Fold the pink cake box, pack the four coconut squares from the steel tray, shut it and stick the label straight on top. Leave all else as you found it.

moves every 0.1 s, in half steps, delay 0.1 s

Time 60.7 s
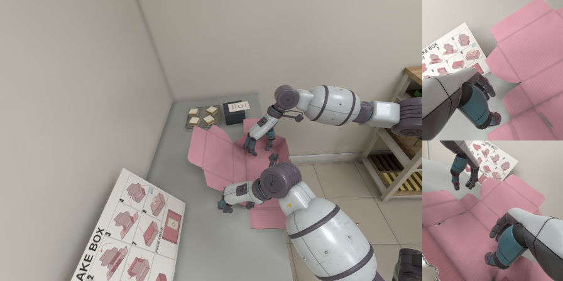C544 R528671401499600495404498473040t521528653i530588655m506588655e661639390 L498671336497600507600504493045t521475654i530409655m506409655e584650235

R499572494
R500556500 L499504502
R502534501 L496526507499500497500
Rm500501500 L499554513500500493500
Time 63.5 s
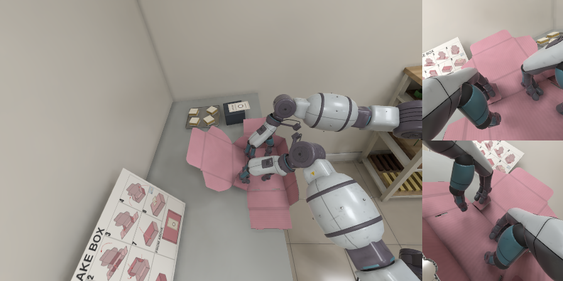C544 R528681401501600495404499472035t523529653i530584654m506585653e660641388 L519673365484597520598517496045t521475654i530409655m506409655e587650247

Rt499502500i500502500 L549450465508498505500e519514455
Rt499501500i500502500m500502501 L558460461499498509500e523514460
L568474453490498512500e527514462
L571482448485496516500e526512464
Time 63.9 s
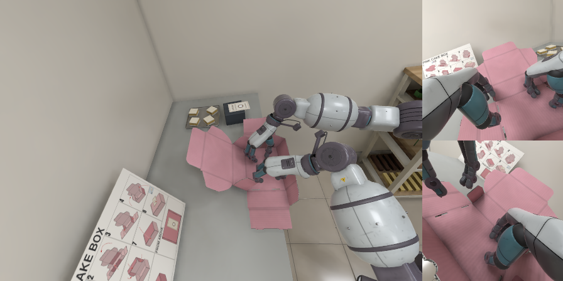C544 R528681401501600495404499472037t523529653i530586654m506585653e660641388 L529662358480595525598522498045t521475654i530409655m506409655e593654237

Rt499501500 L576496444481496519500e527512462
L577506443479498518500e529512459
L573520445479498518500e532512458
Rt499503500i500499500m500502501 L567532451482498517500e533510457
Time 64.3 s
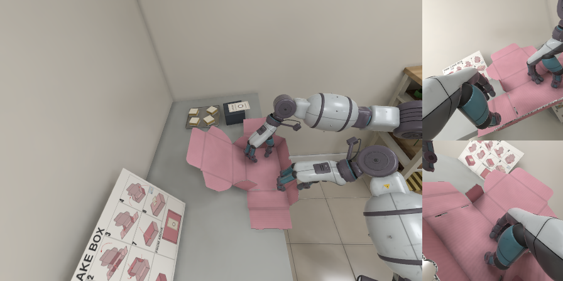C544 R528681401500600495404499473037t523528652i530587654m506585653e660641388 L548660344465593512593536496045t521475654i530409655m506409655e599657228

Rt499505500i500498500m500501501 L561546461486498517500e533508460
L553558473491498518500e531506463
L544572483494498517500e531506470
Rt499504500 L535574494497500515500e528506478
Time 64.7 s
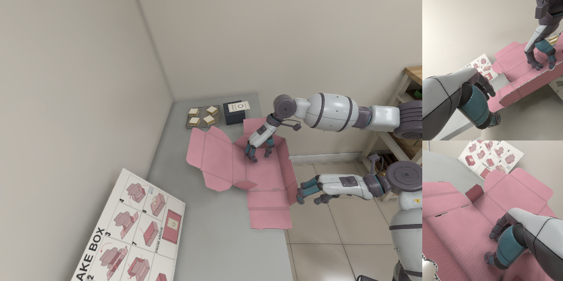C544 R528681401500600495404499473036t523529653i530585654m506585653e660641388 L560670335452587504587549494045t521475654i530409655m506409655e605658219

Rt499503500i500501500m500502501 L520550499
Rt499502500i500502500 L504518500499500502500
Rt499501500
L496504502
hold
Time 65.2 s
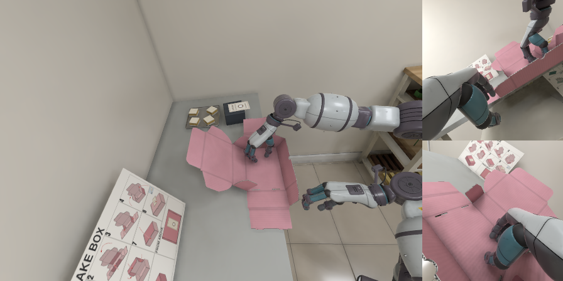C544 R528681401500600495404499473037t523528652i530586654m506585653e660641388 L564677334447585504584553494045t521475654i530409655m506409655e609659216

hold
Rt499503500i500499500
L495504504
Rt499504500
hold
Rt499503500
hold
Rt499502500i500501500 L492512509500500500500
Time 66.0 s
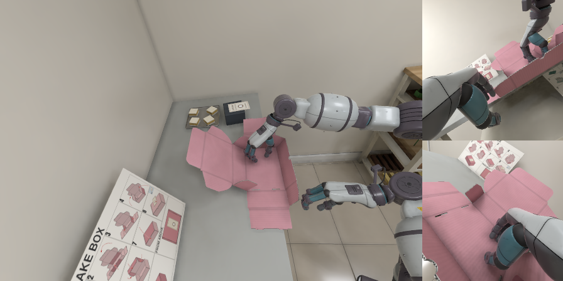C544 R528681401500600495404499473037t523529652i530586654m506585653e660641388 L564678335447585504584553494045t521475654i530409655m506409655e609659216

L483528522501500503500
L472536529500500504500
L463530528501500503500
Rt499503500i500499500 L453520522503500499500e475494513
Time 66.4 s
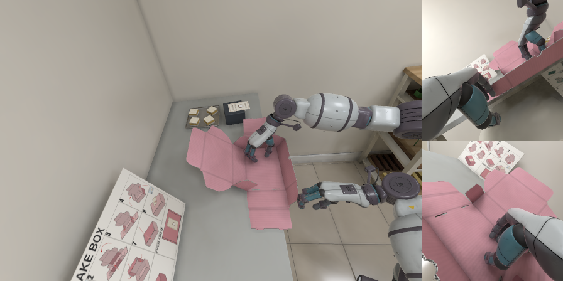C544 R528681401500600496404499473037t523528652i530587654m506585653e660641388 L561682338445584503583555494045t521475654i530409655m506409655e609659219

Rt499504500 L443508518504502493500e469492508
L439500518507502485500e471492505
L439498518511502479500e472492506
Rt499503500 L448494521510502473500e476492511
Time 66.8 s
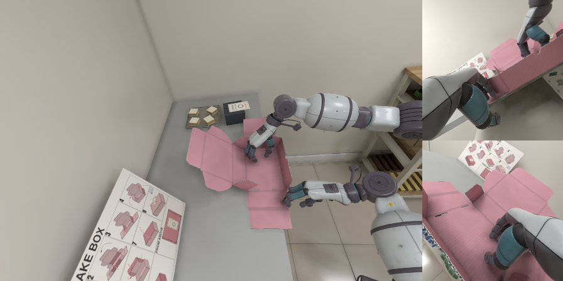C544 R528681401500600496404499473037t523529652i530586654m506585653e660641388 L550684342449586506586552495045t521475654i530410655m506409655e604658222

L465492525507502471500e483494520
Rt499502500 L478490531505502470500e484496528
Ri500501500 L484494532503504469500
L487494535502504471500
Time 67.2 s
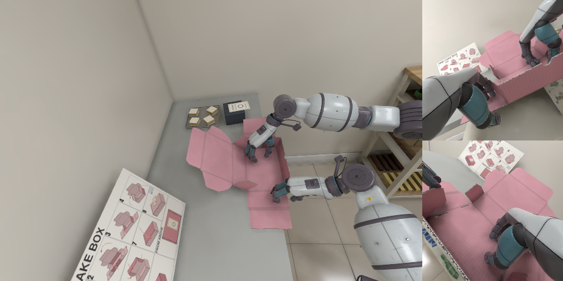C544 R528681401500600496404499473037t523529652i530586654m506585653e660641388 L543683347467594512594533497045t521475654i530409655m506409655e599657226

L490492538501504472500
L495494544500504474500
Rt499503500i500499500 L499494549498504477500
L512496548496502483500
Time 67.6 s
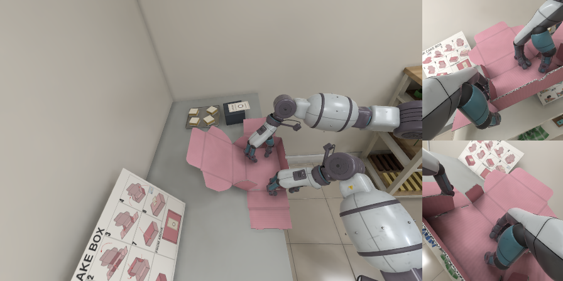C544 R528681401500600496404499473037t523528652i530586654m506585653e660641388 L542681355488598514599513495045t521475654i530409655m506409655e597656235

Rt499504500 L530498538495500490500i500500499e503498543
L543500530495500497500
Rt499503500 L546500528494500498500i500501500
L527480525491502499500i500502500
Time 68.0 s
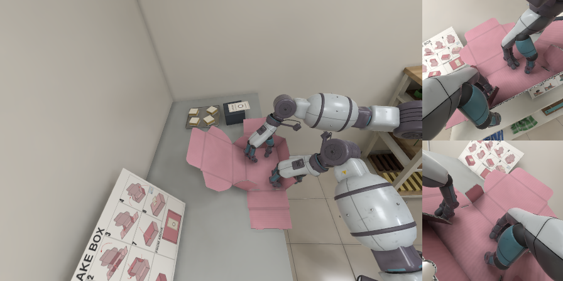C544 R528681401500600496404499473037t523529652i530586654m506585653e660641388 L549680363496599512600505494046t521475654i530408654m506409655e598655245

Ri500501500 L490442520489502502500
Rt499502501 L464414512488500504500i500502500e454472546
L456408510488500504500e446466546
R502522497t499501501 L456420495493506507500i500500501e450472515
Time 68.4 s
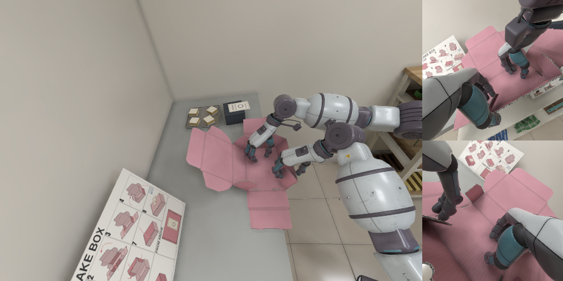C544 R528681401500600495404499473037t523529652i530586654m506586653e660641388 L549668367494600505600506493045t521475654i530410654m506409655e594653254

R502504497t499498500i500503500m500504500 L458442468501520510500i500499500e454486454
R502486497t498500500i500501501m500502501 L461464446505530510500e457496408
R503464495500502504500t498499500 L462472440510534511500
R508450495498504506500t499503500i500497500m500497500 L465482447511536509500
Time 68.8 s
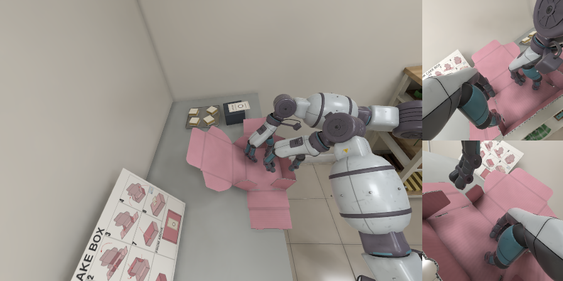C544 R528680400500600495404499472040t522528653i530588654m506588654e661641388 L540655361488599504597513480045t521475654i530409654m506409655e584649247

R514452497498504506500t500505499i500496499m500498499 L467498455511536505500
R517456499499504509500t501516497i500490498m500495499 L466512461513534501500
R520456499498508511500t500499500i500501500m500501500 L465522466514534500500e478478391
R528458494499510513500t501505499i500496499m500498500 L465528466514536497500
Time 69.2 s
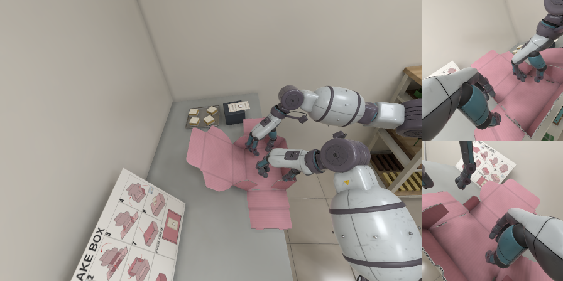C544 R530668400494600495403493475029t521535652i530583654m506585654e665641389 L532652352485598516588521457045t521475654i530409654m506409655e578646225

R533464493499510516500t500494502i500502501m500500501 L467528467514536497500
R538470493498512518500t500499500i500501500m500500501 L466526468514536497500
R540478493498514518500t501509498i500495499m500497499 L466528468514536497500
R544486495498514518500t500499501i500500501m500499500e568528465 L463528469517536496500
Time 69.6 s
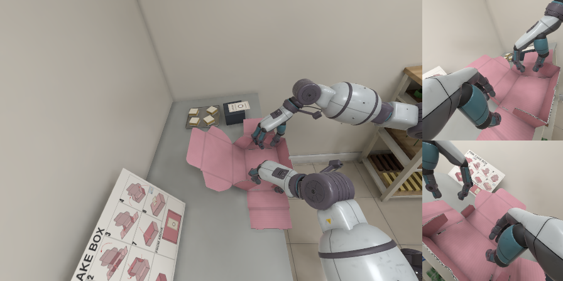C544 R535660399484599495403483482028t522535653i530582654m506584654e676645387 L526656346490596526576524439045t521475654i530409654m506409655e572639204

R545496493498512518500t500501500i500500501m500499499e570528457 L463528469515536495500
R546506492500512519500t500507498i500496499m500496499 L464526467515536495500
R549516491501512517500t500497501i500501500m500499501 L463526469514534497500
R548524493500512514500m500500501 L466528471514532497500
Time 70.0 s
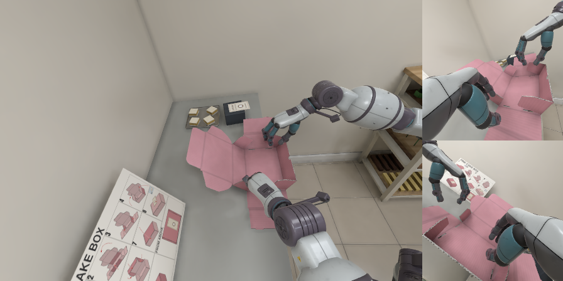C544 R545656397468595497406467493022t522539652i530581654m506582653e691650379 L518660340501593538554531422045t521475654i530409654m506409655e563626189

R541522495500512512500 L469522475512528496500
R537520495500510512500i500501500 L470518476509524497500e470458488
R537520495500508512500 L472520477509522497500e496498502
R539522492500508512500 L474522478509524497500e518534516
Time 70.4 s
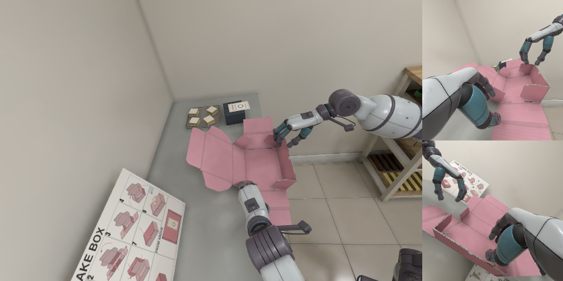C544 R554660396458591500409458501028t522534654i530582655m506582655e705654370 L512664335511589544537537415045t521475654i530409654m506409655e554612183

R538518493501510513500 L472516480510526499500e523544527
R527516496502508508500 L483514486508520498500e515530521
R510508499 Le503510509
hold
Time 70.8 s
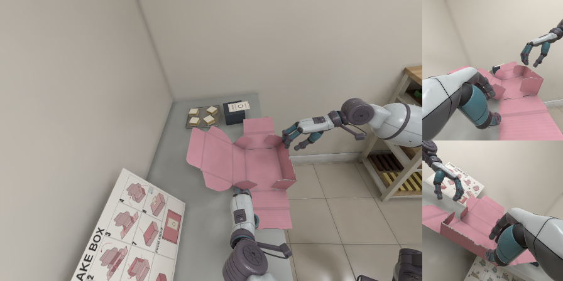C544 R561663395451587504413450506028t522534654i530582654m506582655e715656360 L507667331520586547522543413045t521475654i530409654m506409655e557619187

hold
hold
hold
R503500499 L501500498
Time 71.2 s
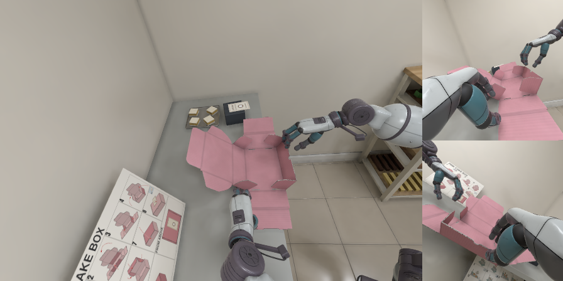C544 R561663395451587504413450506028t522534654i530582654m506582655e715656360 L507667331520586547522543413045t521475654i530409654m506409655e557619187

R504500498 L502500497
L504500498
hold
hold
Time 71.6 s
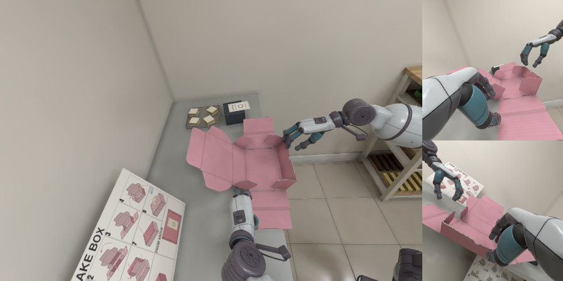C544 R562663395451587504413451506028t522534654i530582654m506582655e716656360 L507667331520586547522543412045t521475654i530409654m506409655e557619187

hold
Lt504498500i500496501
Lt531486499i501481500m500487503
Lt558459485i504446490m500460503
Lt561435464i506432476m500421486
Lt531423448i506441469m501422472
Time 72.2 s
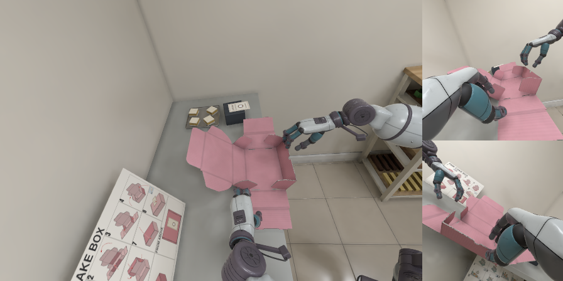C544 R562663395451587504413451506028t522534654i530582654m506582655e716656360 L507667331520586547522543412051t553461652i531386654m506393658e557619187

Lt491433451i504467476m501447470
Lt481459469
Lt487483486i501494493m500492492
Lt494496497
